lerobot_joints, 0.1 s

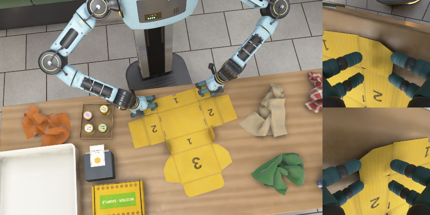R joints 52 62 -84 114 79 -53 -43, 377 -150 15, 0 42 -91, 0 91 42, 37, tips 19 -27 111, 19 26 111, -19 26 111, -19 -27 111. L joints 50 58 -83 114 75 -54 -38, 375 127 14, 0 -42 -91, -1 91 -42, 36, tips 18 27 111, 19 -26 111, -19 -26 111, -19 27 111. Torso joints 786. Base. Camera 863 -200 1411, -32 7 -94, 27 96 -2
{"right_j1.pos": 51.8, "right_j2.pos": 61.8, "right_j3.pos": -84.1, "right_j4.pos": 113.9, "right_j5.pos": 78.7, "right_j6.pos": -52.5, "right_j7.pos": -42.7, "right_grip.pos": 33, "right_thumb_x.pos": 18.6, "right_thumb_y.pos": -27.2, "right_thumb_z.pos": 111.4, "right_index_x.pos": 18.6, "right_index_y.pos": 26.1, "right_index_z.pos": 110.7, "right_middle_x.pos": -18.6, "right_middle_y.pos": 25.9, "right_middle_z.pos": 110.6, "right_ring_x.pos": -18.6, "right_ring_y.pos": -26.9, "right_ring_z.pos": 111.2, "left_j1.pos": 50.1, "left_j2.pos": 58.3, "left_j3.pos": -82.6, "left_j4.pos": 114.1, "left_j5.pos": 75.2, "left_j6.pos": -53.9, "left_j7.pos": -38.0, "left_grip.pos": 33, "left_thumb_x.pos": 18.4, "left_thumb_y.pos": 26.5, "left_thumb_z.pos": 110.8, "left_index_x.pos": 18.6, "left_index_y.pos": -26.1, "left_index_z.pos": 110.7, "left_middle_x.pos": -18.6, "left_middle_y.pos": -26.4, "left_middle_z.pos": 110.7, "left_ring_x.pos": -18.6, "left_ring_y.pos": 26.6, "left_ring_z.pos": 110.9, "t1.pos": 786.0, "forward.pos": 0.0, "left.pos": 0.0, "turn_left.pos": 0.0}

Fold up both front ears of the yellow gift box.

{"right_j1.pos": 53.6, "right_j2.pos": 62.0, "right_j3.pos": -82.9, "right_j4.pos": 116.6, "right_j5.pos": 79.2, "right_j6.pos": -55.0, "right_j7.pos": -40.2, "right_grip.pos": 32, "right_thumb_x.pos": 18.6, "right_thumb_y.pos": -26.3, "right_thumb_z.pos": 110.8, "right_index_x.pos": 18.6, "right_index_y.pos": 26.2, "right_index_z.pos": 110.6, "right_middle_x.pos": -18.6, "right_middle_y.pos": 26.5, "right_middle_z.pos": 110.5, "right_ring_x.pos": -18.6, "right_ring_y.pos": -26.5, "right_ring_z.pos": 110.9, "left_j1.pos": 53.0, "left_j2.pos": 58.3, "left_j3.pos": -82.8, "left_j4.pos": 116.6, "left_j5.pos": 76.1, "left_j6.pos": -55.8, "left_j7.pos": -35.3, "left_grip.pos": 33, "left_thumb_x.pos": 18.4, "left_thumb_y.pos": 25.9, "left_thumb_z.pos": 110.2, "left_index_x.pos": 18.6, "left_index_y.pos": -26.4, "left_index_z.pos": 110.8, "left_middle_x.pos": -18.6, "left_middle_y.pos": -26.7, "left_middle_z.pos": 110.8, "left_ring_x.pos": -18.6, "left_ring_y.pos": 26.7, "left_ring_z.pos": 110.5, "t1.pos": 786.6, "forward.pos": 0.0, "left.pos": -0.1, "turn_left.pos": 0.0}
